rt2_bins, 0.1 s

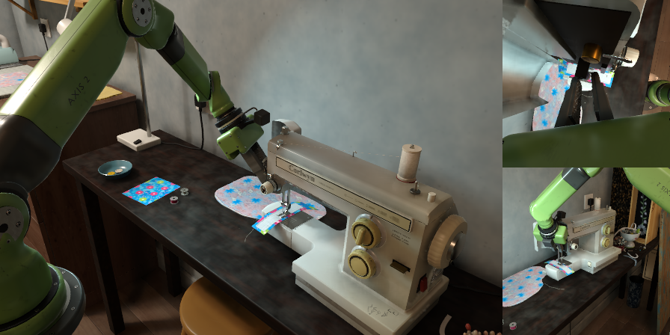R 345 382 149, 55 -23 -81, -38 -92 0, 18. Camera 301 -376 577, 0 89 -46, 100 -1 0

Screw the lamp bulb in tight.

0 128 128 129 128 128 134 210
